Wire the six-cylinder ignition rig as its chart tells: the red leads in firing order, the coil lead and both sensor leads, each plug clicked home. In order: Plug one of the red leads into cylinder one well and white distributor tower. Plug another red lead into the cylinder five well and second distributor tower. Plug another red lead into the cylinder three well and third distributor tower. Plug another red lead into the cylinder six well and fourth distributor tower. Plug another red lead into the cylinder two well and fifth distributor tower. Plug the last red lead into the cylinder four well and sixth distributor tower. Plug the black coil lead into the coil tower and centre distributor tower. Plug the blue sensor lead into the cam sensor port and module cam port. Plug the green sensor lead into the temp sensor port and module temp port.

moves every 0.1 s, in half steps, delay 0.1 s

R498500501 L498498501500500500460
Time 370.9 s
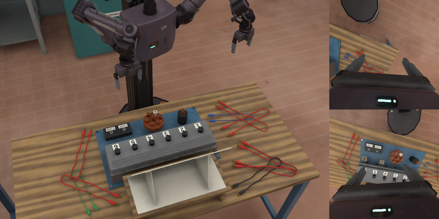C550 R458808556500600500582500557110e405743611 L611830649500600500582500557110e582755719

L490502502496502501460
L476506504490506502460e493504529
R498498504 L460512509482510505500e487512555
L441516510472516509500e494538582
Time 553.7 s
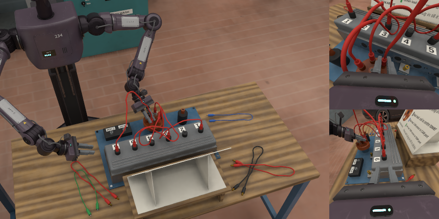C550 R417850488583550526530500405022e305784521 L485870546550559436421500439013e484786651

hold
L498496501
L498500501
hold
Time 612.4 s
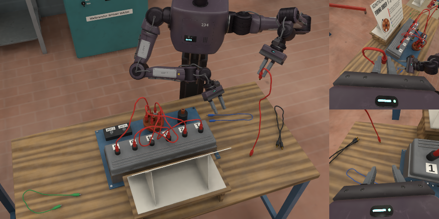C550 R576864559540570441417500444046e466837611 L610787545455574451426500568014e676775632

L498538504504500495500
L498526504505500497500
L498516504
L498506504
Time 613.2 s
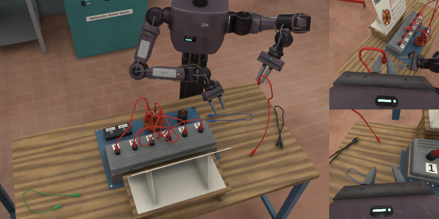C550 R576864560540570441417500444046e466837611 L611794545456577453426499568014e676775633

hold
R497498502 L497498502
R496500501 L494496502499500498500
hold
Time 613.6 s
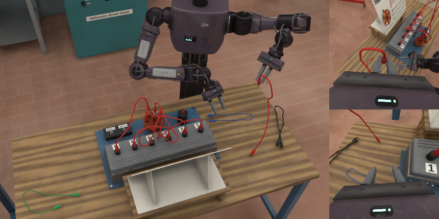C550 R576864559540570441417500444046e466837611 L610794545457577453426500568014e676775633

hold
hold
L495494506
L491488509
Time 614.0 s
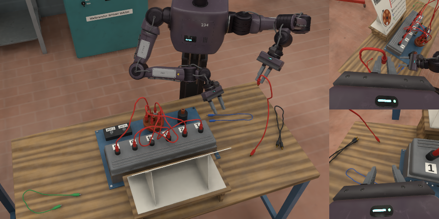C550 R576864559540570441417500444046e466837611 L610793546457577453426500568014e676775632

L485478510
L480470514
L482474513
L485480510
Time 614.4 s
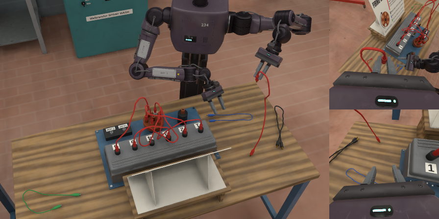C550 R576864559540570441417500444046e466837611 L607789547457577453426500568014e675774629

L489482508
L490484510
L489484508e497492492
L489484508e498492490
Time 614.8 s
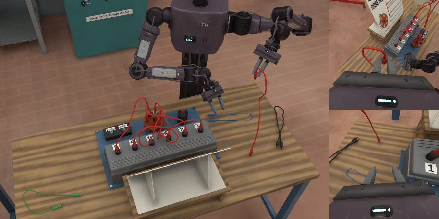C550 R576864559540570441417500444046e466836611 L605785549457577453426500568014e675773627

L489486508e497496492
L490486507e497498495
L492486506e498498497
Re502508503 L493486507501498502500e500456539
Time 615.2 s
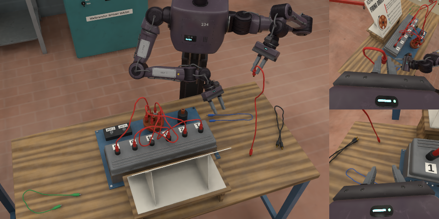C550 R576864559540570441417500444046e466836611 L603783550457577453426500568014e675771625

L493486507e495426569
L487480509499500498500e489400588
L476476512499504496500e482398569
L473480514
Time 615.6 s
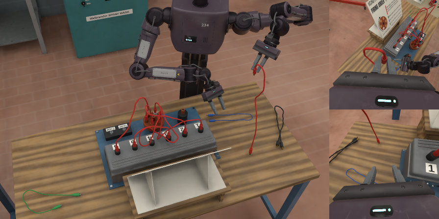C550 R576864560541570441417500444046e466837611 L601780551457577453426500567014e673757638

hold
L499498498
L506512498
L507524500
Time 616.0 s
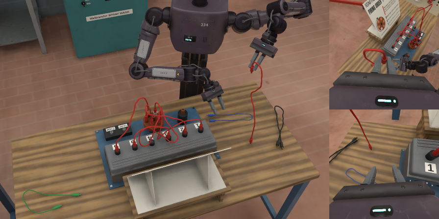C550 R576864559540570441417500444046e466837611 L601781551456577453426499568014e673757639

L507534500
L508542497
L508544497
L508540497
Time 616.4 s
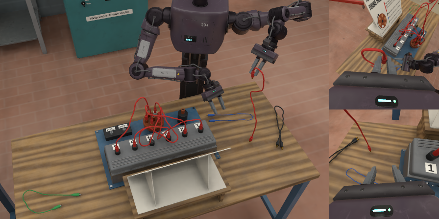C550 R576864559540570441417500444046e466837611 L603789550456577453426499568014e674760641

L506528498
L504516502
L502508503
hold
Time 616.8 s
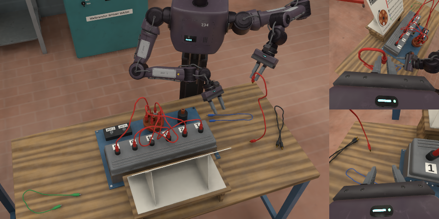C550 R576864559540570441417500444046e466837611 L605794549457577453426499568014e674760644

L497498502
hold
hold
hold
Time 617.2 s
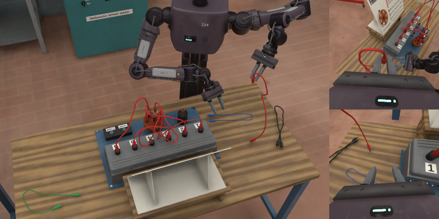C550 R576864559540570441417500444046e466837611 L604794549457577453426500567014e674760643

hold
hold
hold
hold
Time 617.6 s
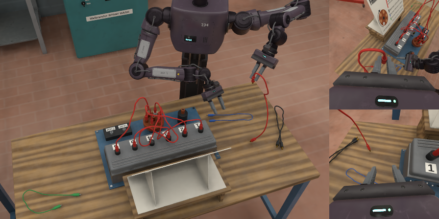C550 R576864559540570441417500444046e466837611 L604794549457577453426500567014e674760643

hold
hold
hold
hold
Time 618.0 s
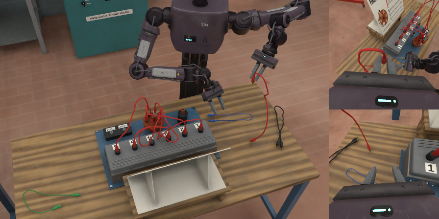C550 R576864559540570441417500444046e466837611 L604794549457577453426500567014e674760643

hold
hold
hold
hold
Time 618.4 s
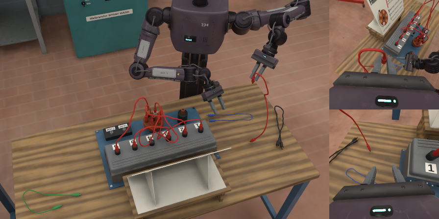C550 R576864559540570441417500444046e466837611 L604794549457577453426500567014e674760643

hold
hold
hold
hold
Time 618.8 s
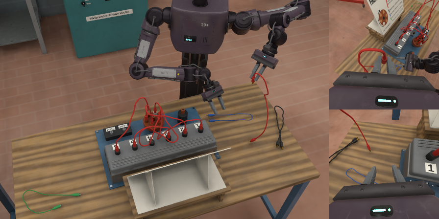C550 R576864559540570441417500444046e466837611 L604794549457577453426500567014e674760643

hold
hold
hold
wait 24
Le506520484
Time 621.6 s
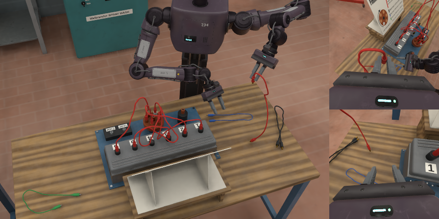C550 R576864559540570441417500444046e466837611 L604794549457577453426500567014e674760643

Le509534474
Le508534473
Le506530474
Le504528475
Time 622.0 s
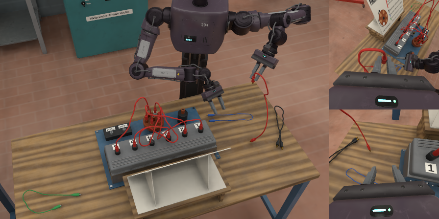C550 R576864559540570441417500444046e466837611 L604794549456577453426499568014e675767638

Le502522479
R498498504 Le503522481
hold
Le501514484
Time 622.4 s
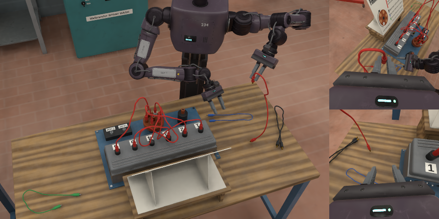C550 R576864559540570441417500444046e466836611 L604794549457577453426499567014e676771635

hold
hold
hold
hold
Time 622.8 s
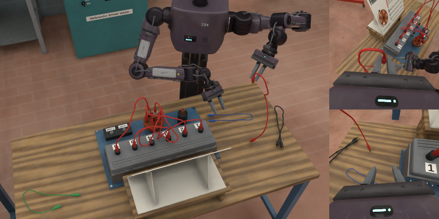C550 R576864559540570441417500444046e466836611 L604794549457577453426500567014e676772634

L491496501
L484492499
L473488497
L462484495
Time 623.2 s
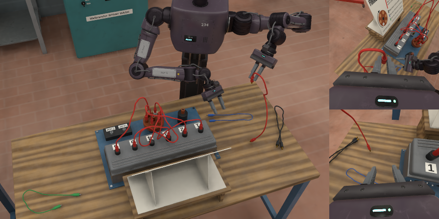C550 R576864559540570441417500444046e466836611 L601793548456577453426499567014e675772630

L454480493
L447478491
L444478490
L445476492e475482432
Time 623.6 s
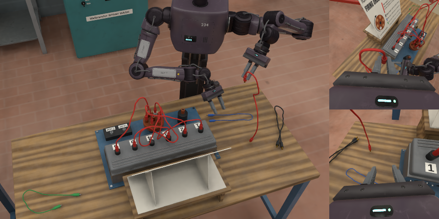C550 R576864559540570441417500444046e466836611 L589788545456577453426499568014e672772613

L445476492e478468447
L445476492e476466451
L449478494e474472452
L454480493e474472460
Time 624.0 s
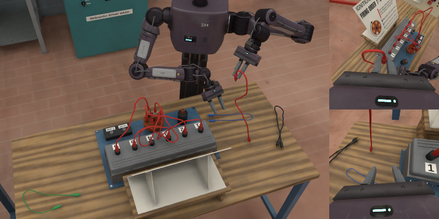C550 R576864559540570441417500444046e466837611 L579784543457577453426500567014e667765602

L462486495e479476471
L474492498e487486482
L490502502e497492500
L501512504e505500511
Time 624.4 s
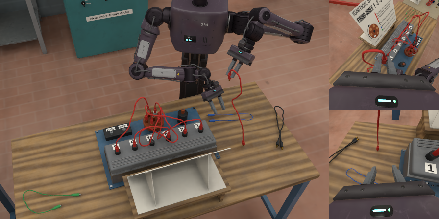C550 R575864559540570441417500444046e466836611 L574783542457577453426500567014e664761598

L506526505e511506519
L511536505e516510526
L511538505
L509534506
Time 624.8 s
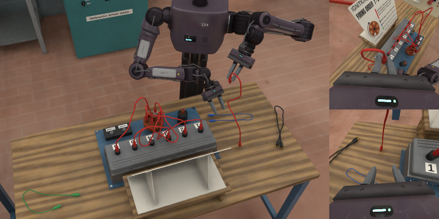C550 R576864559540570441417500444046e466836611 L576791543457577453426499567014e667764603

L506526505
L503514505
L501506504
hold
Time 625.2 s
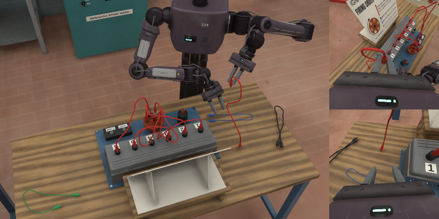C550 R576864559540570441417500444046e466836611 L577794543457577453426500567014e669766606

hold
hold
hold
hold
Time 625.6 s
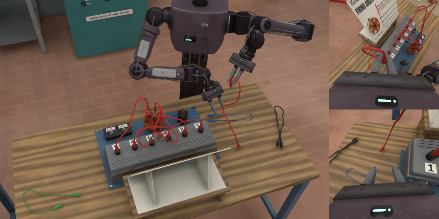C550 R576864559540570441417500444046e466836611 L577794543457577453426499567014e669766606

hold
hold
hold
hold
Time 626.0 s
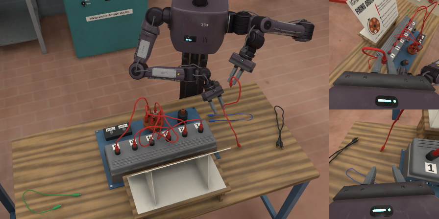C550 R576864559540570441417500444046e466836611 L577794543457577453426499568014e669766606

hold
hold
hold
hold
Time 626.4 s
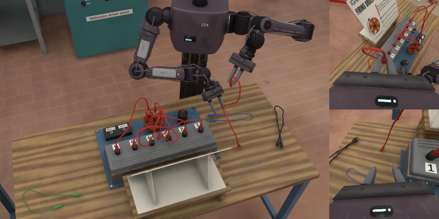C550 R576864559540570441417500444046e466836611 L577794543457577453426499568014e669766606

hold
hold
hold
hold
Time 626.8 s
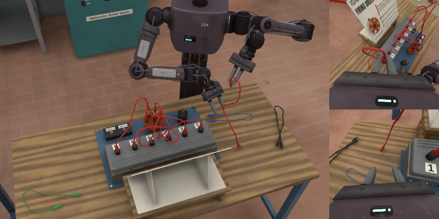C550 R576864559540570441417500444046e466836611 L577794543457577453426499568014e669766606

hold
hold
hold
hold
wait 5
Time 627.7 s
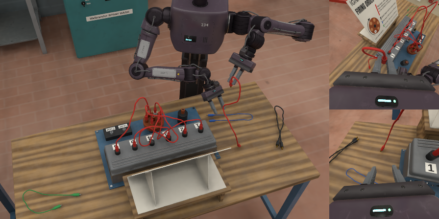C550 R576864559540570441417500444046e466836611 L577794543457577453426499568014e669766606

hold
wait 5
R499484498
R504464495500502497500
R509440489503506493500
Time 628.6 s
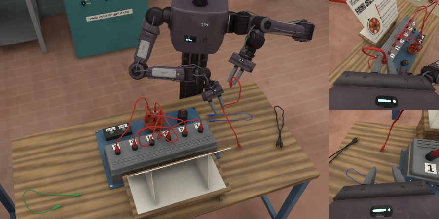C550 R576862559541570441417500444046e468838612 L577794543457577453426499568014e669766606

R514420478505508489500
R522412465509512484500
R528422453512516479500
R533460445516518474500
